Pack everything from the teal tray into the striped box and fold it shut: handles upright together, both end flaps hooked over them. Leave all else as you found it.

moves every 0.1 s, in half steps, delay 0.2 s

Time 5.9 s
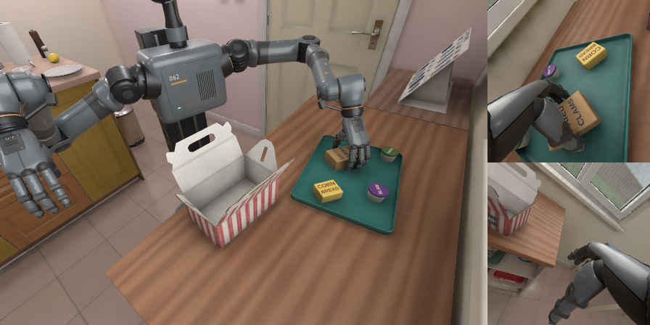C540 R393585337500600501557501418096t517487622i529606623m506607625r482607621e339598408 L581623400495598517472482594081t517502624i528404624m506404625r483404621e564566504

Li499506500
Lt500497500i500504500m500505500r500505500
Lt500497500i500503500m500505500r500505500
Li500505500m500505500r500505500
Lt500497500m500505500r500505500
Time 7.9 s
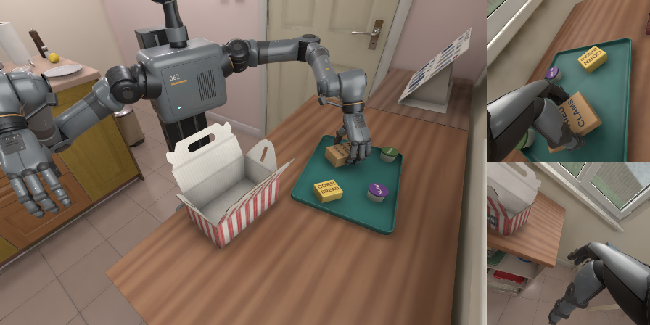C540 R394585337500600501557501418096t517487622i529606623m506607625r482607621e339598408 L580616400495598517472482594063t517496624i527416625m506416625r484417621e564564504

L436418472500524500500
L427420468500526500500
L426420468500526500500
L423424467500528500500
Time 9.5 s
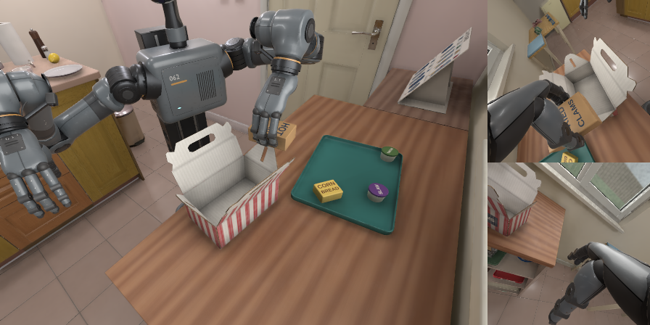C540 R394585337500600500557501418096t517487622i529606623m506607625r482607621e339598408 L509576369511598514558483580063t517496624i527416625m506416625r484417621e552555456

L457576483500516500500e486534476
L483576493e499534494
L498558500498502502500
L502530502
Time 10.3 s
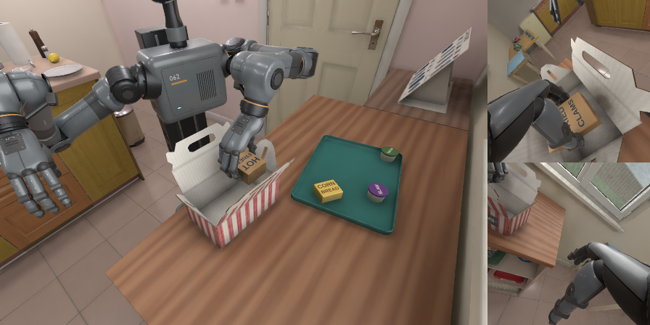C540 R394585337500600500557501418096t517487622i529606623m506607625r482607621e339598408 L496594364512599512571483568063t517496624i527416625m506416625r484417621e548562450

L501546504
L501562504
L500566500
L500568500
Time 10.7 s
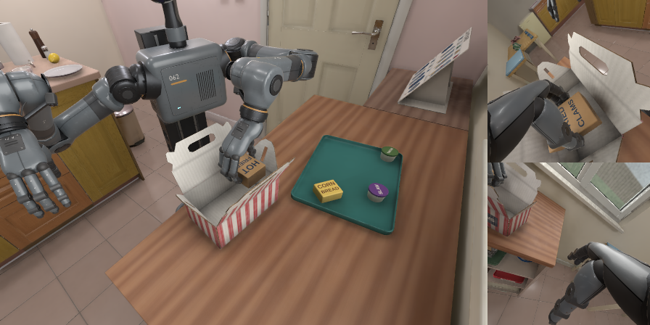C540 R394585337500600501557501418096t517487622i529606623m506607625r482607621e339598408 L496600364512599512571483568063t517496624i527416625m506416625r484417621e549566451

L500568500
L500564502
L500556502
L500542500e501512504
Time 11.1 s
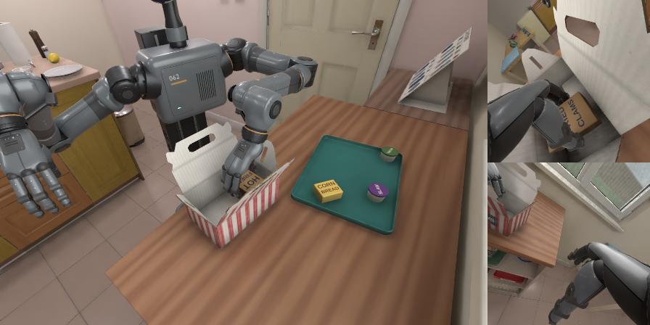C540 R393585337500600501557501418096t517487622i529606623m506607625r482607621e339598408 L496615364512598512571483568063t517496624i527416625m506416625r484417621e549573452

L500528500
L500512500
hold
hold
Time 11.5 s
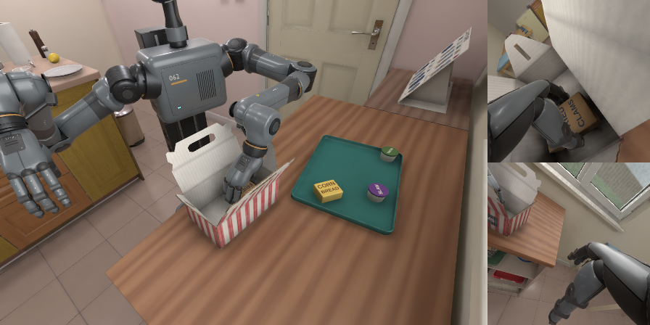C540 R393585337500600501557501418096t517487622i529606623m506607625r482607621e339598408 L496624364512599512571483568063t517496624i527416625m506416625r484417621e549575452

hold
L500502502t500494501i500503500m500502500r500501500
Lt500499500i500500501m500501500r500500501
Lt500501500i500499500m500499500r500499500
Lt500501500i500498500m500498500r500498500
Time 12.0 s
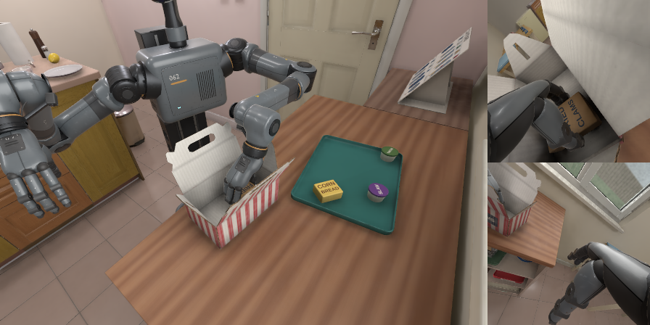C540 R393585337500600501557501418096t517487622i529606623m506607625r482607621e339598408 L496624364512599512571483569064t517497624i527416625m506416625r484417621e549575452

Lt500502500i500498500m500497500r500497499
Lt500502500i500497500m500497500r500497500
Lt500504500i501494500m500493500r499492500
Lt500502500
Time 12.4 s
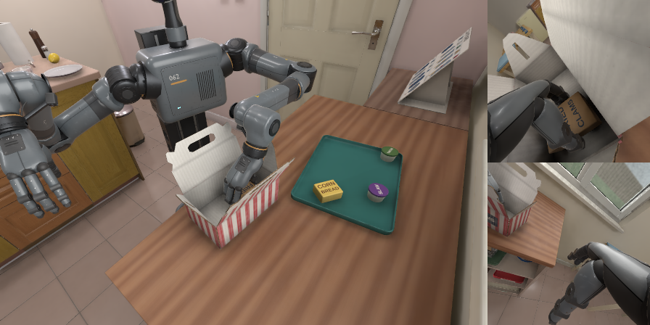C540 R393585337500600501557501418096t517487622i529606623m506607625r482607621e339598408 L496624364512599512571483568069t517499624i527413625m506413625r484414621e549575452

Lt500499500
hold
hold
hold
hold
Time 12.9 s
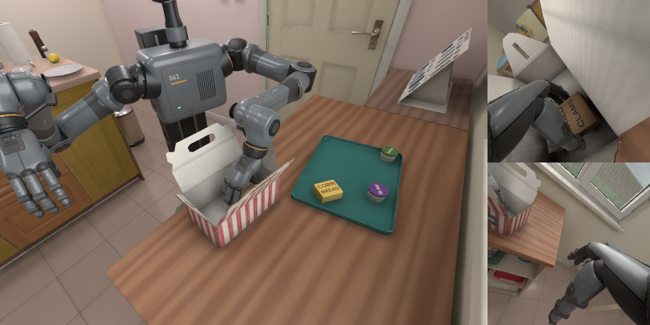C540 R393585337500600501557501418096t517487622i529606623m506607625r482607621e339598408 L496624364512599512571483568075t517499624i528408625m506408625r483407621e549575452

L500474500
L500444500
L500414500
L500398500
L500390500
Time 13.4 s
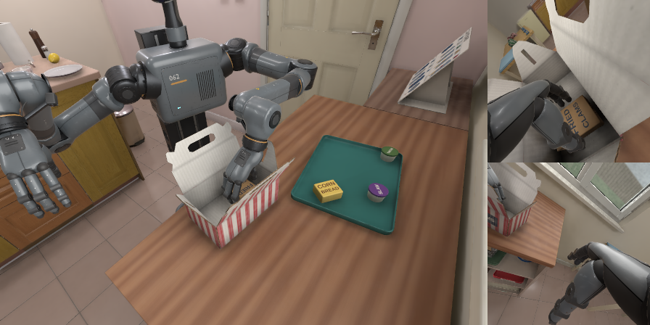C540 R394585337500600501557501418096t517487622i529606623m506607625r482607621e339598408 L496613364512599512571483569075t517499624i528408625m506408625r483407621e550571452

L502392502500498500500e495448493
L522402508498488500500e506448509
L543416517496478501500
L561440526492470503500
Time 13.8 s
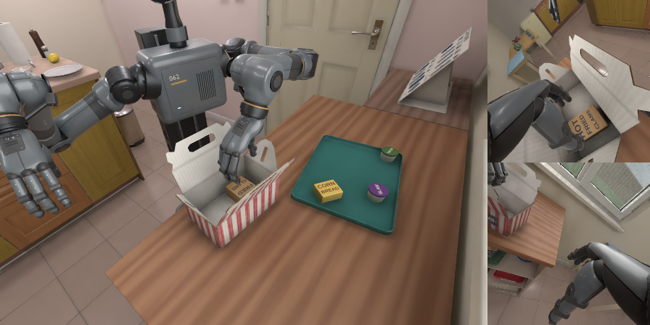C540 R393586337500600501557501418096t517487622i529606623m506607625r482607621e339599408 L497591364512599511568483571075t517499624i528408625m506408625r483407621e550560452

L570462529490466504500
L574476530492464501500
L572482530492464501500
L571486526492464503500
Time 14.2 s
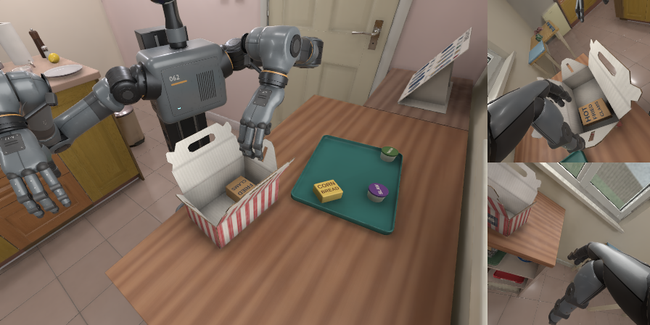C540 R394585337500600500557501418096t517487622i529606623m506607625r482607621e339599408 L512581370508599508549489586075t517499624i528408625m506408625r483407621e557557464

L571490522492464503500
L572502516492464501500
L572516508492464501500
L572534496490464502500e511510543
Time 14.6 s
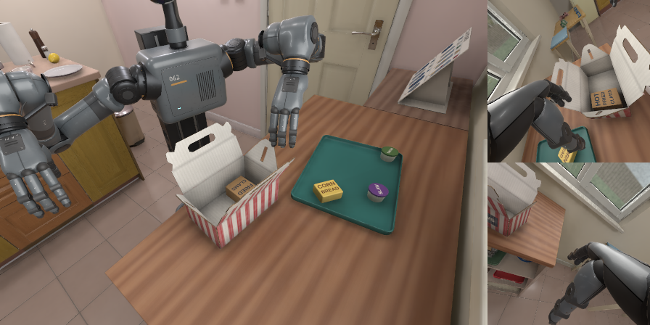C540 R393585337500600501557501418096t517487622i529606623m506607625r482607621e339599408 L527579375504600503524496597075t517499624i528408625m506407625r483407621e562558477

L571548486490466502500
L569564476492466501500
L568576468492466501500
L563580465492468501500
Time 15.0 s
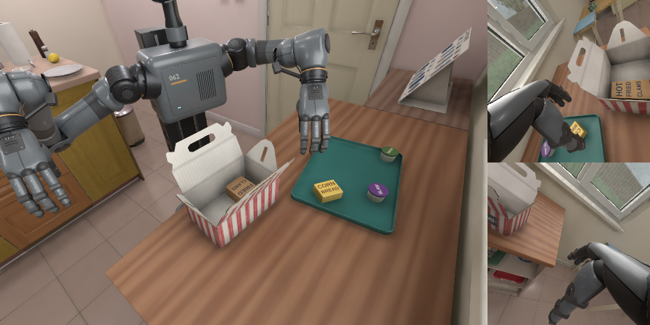C540 R393585337500600501557501418096t517487622i529606623m506607625r482607621e339598408 L542589372503600497498503600075t517499624i528408625m506407625r483407621e564562483

L559580464492470501500
L546564472494476501500
L531546480494484501500
L516522489496492499500
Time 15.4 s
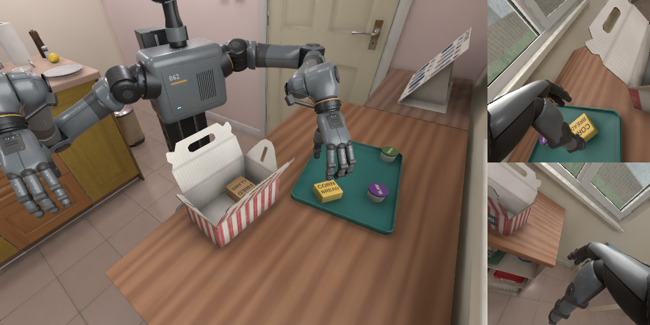C540 R394585337500600501557501418096t517487622i529606623m506607625r482607621e339598408 L555605365502600493476507597075t517499624i528408625m506407625r483407621e563570481

L504508497
hold
hold
L500516500t500497500i500501500m500503500r500502500
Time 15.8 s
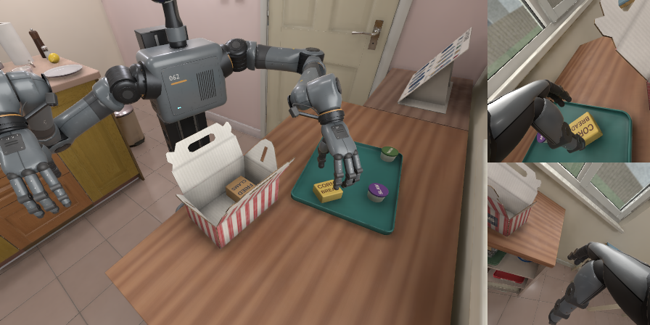C540 R393585337500600501557501418096t517487622i529606623m506607625r482607621e339598408 L557608363502600491473509596075t517499624i528408625m506407625r483407621e563572481

L502534500t500498500i500499500m500501500r500504500
L502544500t500494501i500501500m500502500e499514504
L502544502t500498500i500503500m500502500e499514504
L500542502t500497500i500500499m500501500e499516504
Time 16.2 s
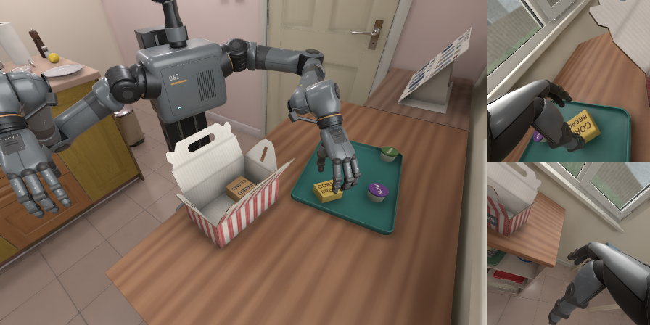C540 R394585337500600501557501418096t517487622i529606623m506607625r482607621e339598409 L557613363503600491473509596072t517497624i528408625m506409625r484410621e563574481

L498538500t500501500m500501500e498516502
L498532500t499500500i500499500m500501500
L500526500t500501500i500502500
L500516500
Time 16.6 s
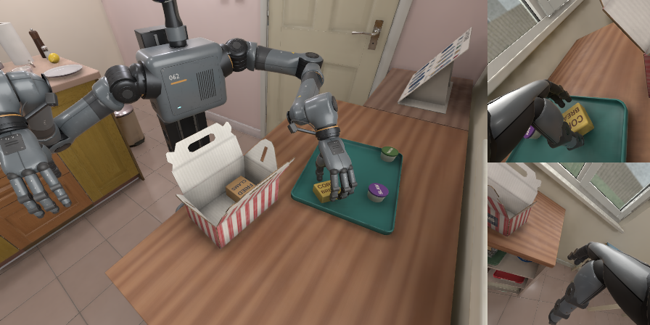C540 R394585337500600501557501418096t517487622i529606623m506607625r482607621e339598409 L557622363503600491473509596069t517495624i528409624m506410625r484411621e562577481

hold
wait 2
Lt500496500i499506500m500505500r500504500
hold
Lm500505500r500504500
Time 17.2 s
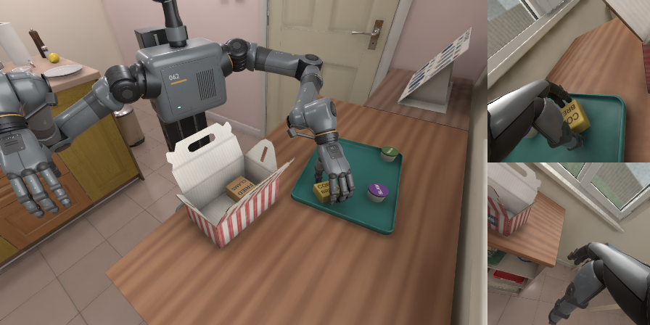C540 R393585337500600501557501418096t517487622i529606623m506607625r482607621e339598409 L557624363503600491473509596068t517495624i527411625m506411625r484411621e562578481

L500500500t500497500i500505500m500505500r500505500
Lt500497500i500505500m500505500r500505500
Lt500497500i500505500m500505500r500505500
Lt500496500i500505500m500505500r500505500
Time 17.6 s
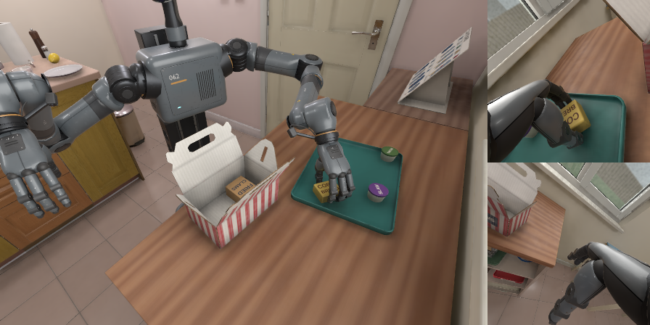C540 R394585337500600501557501418096t517487622i529606623m506607625r482607621e339598409 L557624363503600491473509596057t517491624i527418625m506418625r484417621e562578481

Lt500501500i500505500m500505500r500505500
Lt500499500i500501500m500501500r501506500
Lt500495500i500501500
Lt500489499i500502499m500500499r500501500
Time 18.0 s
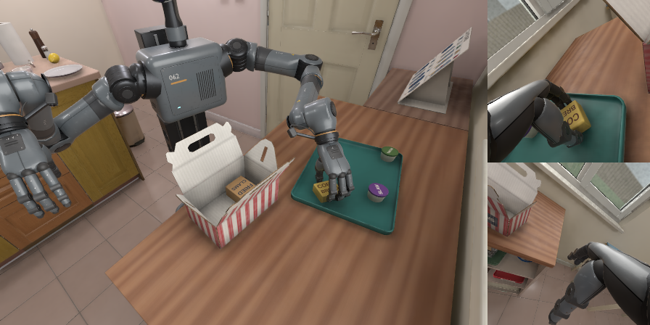C540 R393585337500600501557501418096t517487622i529606623m506607625r482607621e339598409 L557624363503600491473509596052t517491624i526423625m506423625r485422621e562578481

Lt500487499i500504499m500502499r500501499
hold
Lt500489499i499507500m500505499
Lr500501500
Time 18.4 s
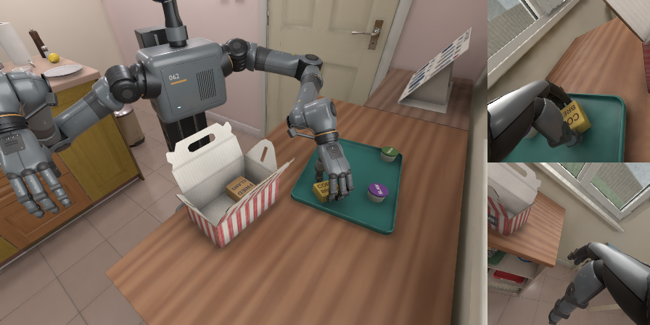C540 R394585337500600501557501418096t517487622i529606623m506607625r482607621e339598409 L557624363503600491473509596050t517489624i526422624m506422624r485422621e562578481

hold
hold
L500476500
L500452500
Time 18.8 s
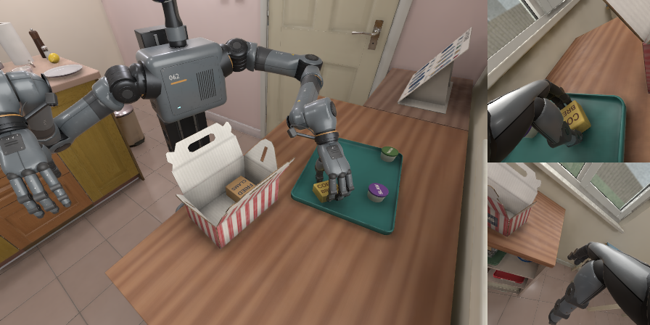C540 R393585337500600501557501418096t517487622i529606623m506607625r482607621e339598409 L557624363503600491473509596050t517489624i526423625m506423624r485422621e562578481

L492430499500502500500
L481420497500506500500
L470408493500512500500
L458402491500518500500e499454484
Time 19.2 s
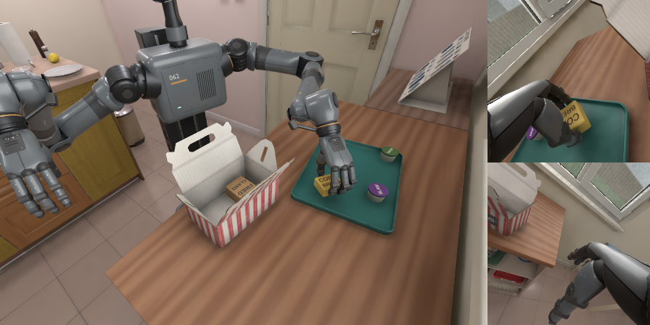C540 R394585337500600501557501418096t517487622i529606623m506607625r482607621e339598409 L556613363502600491474509596050t517489624i526423625m506423624r485422621e563573480

L451400488500520500500
L451400488502520500500
L451400488502520500500
L450400490500520500500
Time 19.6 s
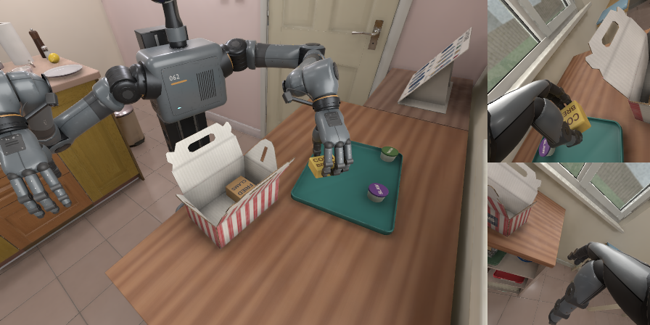C540 R394585337500600501557501418096t517487622i529606623m506607625r482607621e339598408 L547592361501600491487509599050t517489624i526423625m506423624r485422621e562564476

L447404489500522500500
L439412486500524500500
L426440482500530500500e479470459
L413472480500534500500
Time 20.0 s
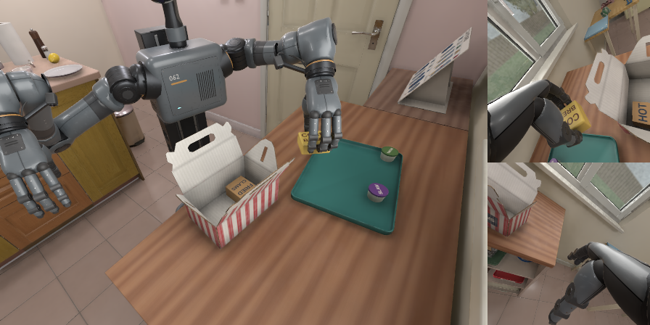C540 R394585337500600500557501418096t517487622i529606623m506607625r482607621e339598408 L536571359500600491503509600050t517489624i526423625m506423624r485422621e558556468

L409512479500536502500
L409540479500536502500
L413560480500536500500
L413564480498536500500
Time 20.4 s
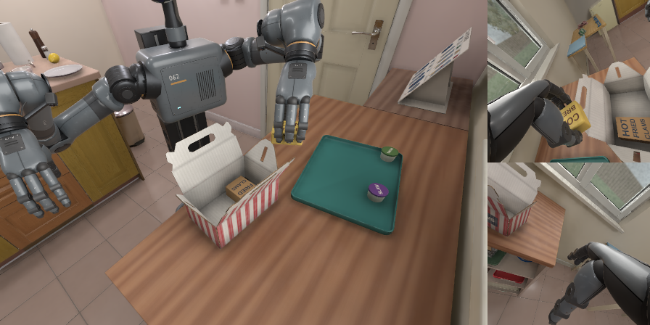C540 R393585337500600500557501418096t517487622i529606623m506607625r482607621e339598408 L517568355498600492528508596050t517489624i526423625m506423624r485422621e554556459

L413566480498536502500
L413564480500536500500e471528460
L414564482500534500500e469524459
L418560482500532500500e465526461
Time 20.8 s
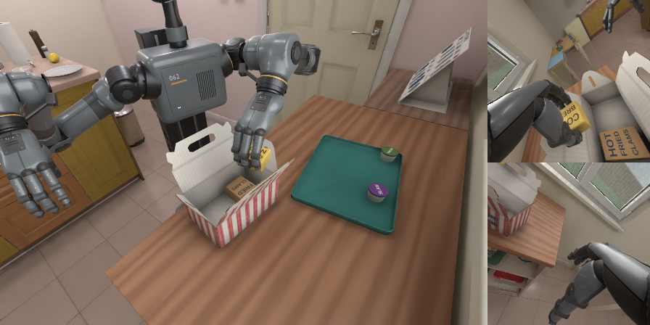C540 R394585337500600500557501418096t517487622i529606623m506607625r482607621e339599408 L498582350495600493552509585050t517489624i526423625m506423624r485422621e549563450

L433550485500526500500t501488499m500503500e468520467
L454536490498518500500
L477516496498510500500
hold
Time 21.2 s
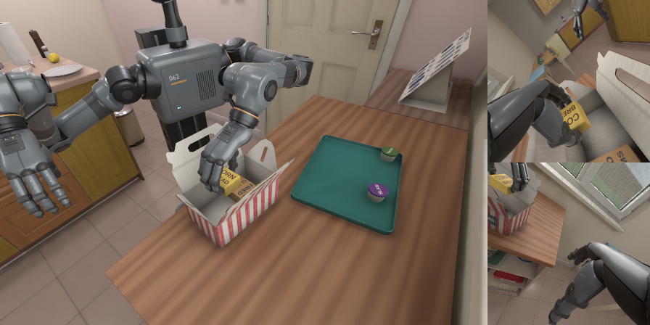C540 R393586337500600501557501418096t517487622i529606623m506607625r482607621e339599408 L482594347494600494570508571050t517489624i526423625m506423625r485422621e542567443

L500498502500500502500
hold
L502504500
L502522502
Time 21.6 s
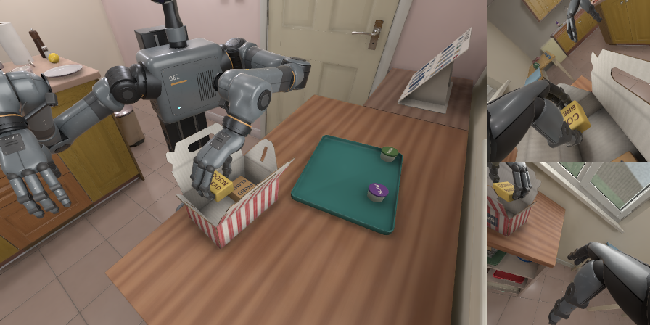C540 R394585337500600500557501418096t517487622i529606623m506607625r482607621e339599408 L480595346494600494572509569050t517489624i526423625m506422625r485422621e541568442

L503544506
L501558506
L501566504
L500570502
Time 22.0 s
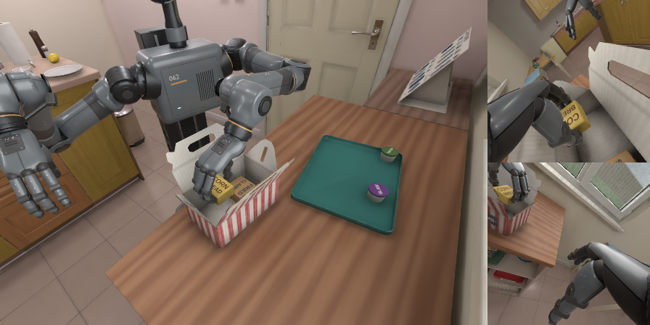C540 R393585337500600501557501418096t517487622i529606623m506607625r482607621e339599408 L480602347493600494571509569050t517489624i526423625m506422625r485422621e542572444

L500568500
L500564500
L500556500
L500542502
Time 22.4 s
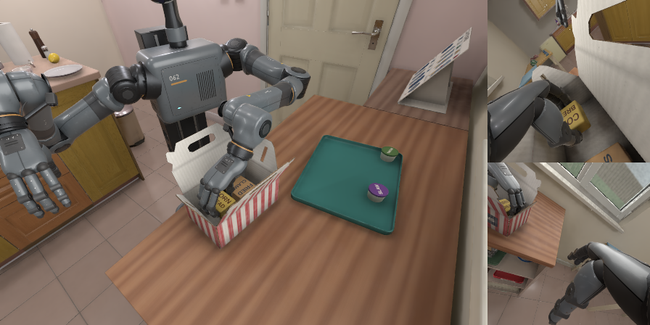C540 R394585337500600501557501418096t517487622i529606623m506607625r482607621e339599408 L480614347493600494571509569050t517489624i526423625m506422625r485422621e542578445

L500528502
L500514500
hold
hold
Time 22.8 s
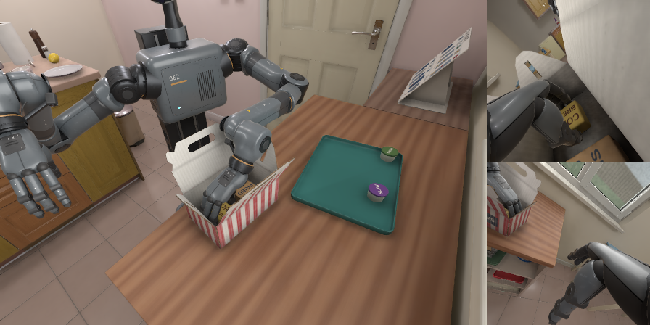C540 R394585337500600501557501418096t517487622i529606623m506607625r482607621e339599408 L480624347493600494571509569050t517489624i526423625m506422625r485422621e542583445

Lt501494500i500503500m500502500r500501500
Lt501500500i500501500m500501500r500501500
Lt500501500i500499500m500499500r500499500
Lt500501500i500498500m500498500r500498500
Lt500502500i500497500m500497500r500497500
Lt500503500i500497500m500497500r500496500
Lt500506500i501492500m500492500r499492500
Lt500503500
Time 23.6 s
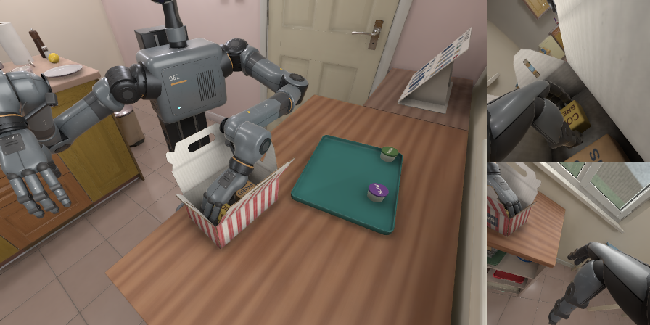C540 R393585337500600501557501418096t517487622i529606623m506607625r482607621e339599408 L480625347494600494571509569056t517492624i527420625m506420625r484419621e541583445

Lt499500500r500496500
Lt500498500i500499500
hold
Lt500499500m500499499
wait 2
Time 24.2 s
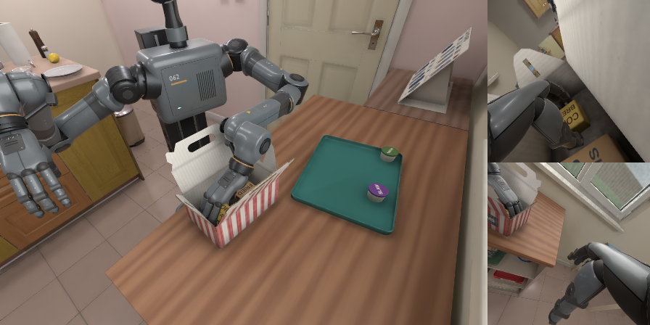C540 R394585337500600501557501418096t517487622i529606623m506607625r482607621e339599408 L480625347493600494571509569064t517494624i527413625m506413625r484413621e541583445

hold
L500474500e504480497
L500444500
L500414500
L502398502m500500501
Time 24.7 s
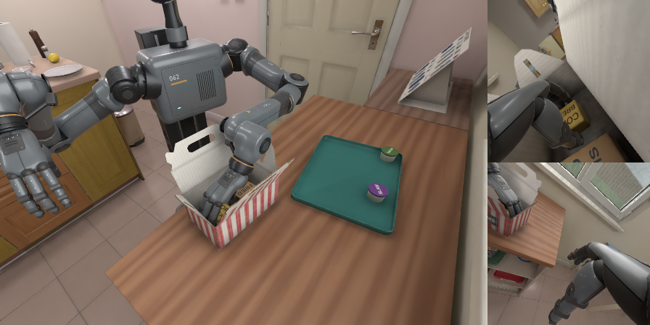C540 R394585337500600501557501418096t517487622i529606623m506607625r482607621e339598408 L480621347494600494571509569064t517493624i527414625m506413624r484413621e542579445

L519394503500498500500
L539402503500496500500
L560412506500494500500m500501500
L577420509498494500500e524460522
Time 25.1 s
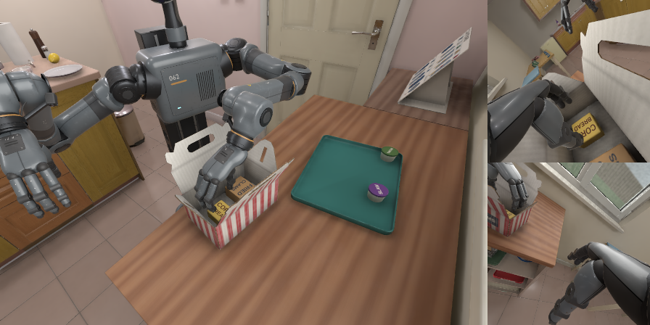C540 R393585337500600501557501418096t517487622i529606623m506607625r482607621e339598408 L483600347494600493571509570064t517493624i527414625m506412625r484413621e544570445

L583424510498494502500
L583424510498492502500
L585428510500492500500
L589436509500492500500
